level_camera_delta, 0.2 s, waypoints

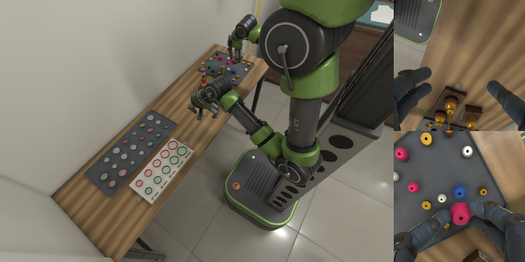R 156 706 967, -1 100 1, 45 1 -90, 21, tips 0 -19 145, 12 19 146, -12 19 146. L -20 694 574, 6 96 27, -97 0 24, 71, tips 0 45 145, 12 -43 146, -12 -43 147. Base. Camera 1629, -7 82 56, 100 8 0

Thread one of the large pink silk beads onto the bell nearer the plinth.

R472454448499490500486t500503499i500497499m500497499 L500500500500500500501t500500500i500500500m500500500 B500500500
